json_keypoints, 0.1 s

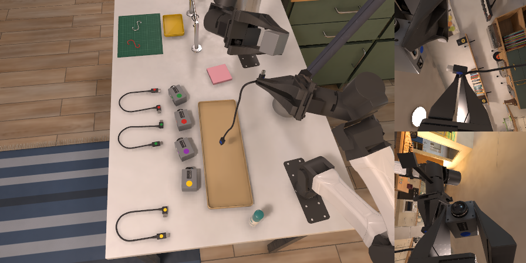R 148 52 382, -41 86 32, -31 -46 84, 45. L 212 123 346, 90 -41 11, 32 48 -82, 6. Camera 453 488 859, -12 -47 -87, -97 24 1
{"right": {"points": [197.2, -51.0, 343.8, 158.2, 66.5, 355.0, 138.5, 37.1, 409.0]}, "left": {"points": [103.7, 173.1, 332.5, 216.3, 129.6, 335.1, 208.2, 117.4, 356.1]}}

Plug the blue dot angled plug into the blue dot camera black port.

{"right": {"points": [197.0, -51.0, 343.6, 156.6, 64.2, 359.3, 140.0, 39.4, 404.6]}, "left": {"points": [102.2, 172.9, 332.2, 213.8, 128.0, 336.9, 207.5, 118.5, 353.3]}}
